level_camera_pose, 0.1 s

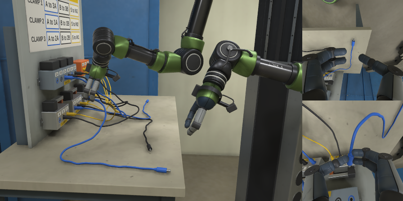R -229 250 974, -30 95 -10, 1 -10 -100, 5, tips 0 -16 127, 12 6 131, -12 6 132. L 111 272 713, -38 92 7, -18 0 -98, 26, tips 0 22 130, 12 -21 130, -12 -21 130. Base. Camera 405, 0 25 97, 100 -1 0
R443562494470595490501490400005t500500500i500500500m500500500 L528568428462592507482500402026t500500500i500500500m500500500 B500500500

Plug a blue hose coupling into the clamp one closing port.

R432574495478598496509498400000t500506498i500492495m500492495
